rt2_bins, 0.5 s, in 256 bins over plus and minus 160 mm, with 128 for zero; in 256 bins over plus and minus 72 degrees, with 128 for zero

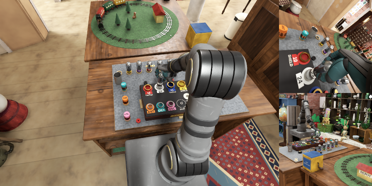R 474 -41 148, 0 0 -100, 87 50 0, 27, tips 13 19 104, 18 58 105, 3 59 105. Base. Head -9 56. Camera 10 148 725, 55 -8 -83, -15 -99 0

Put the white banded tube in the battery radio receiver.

0 127 129 112 128 127 128 216 128 128 128 128 128 128 128 128 128 128 128 128 128 128
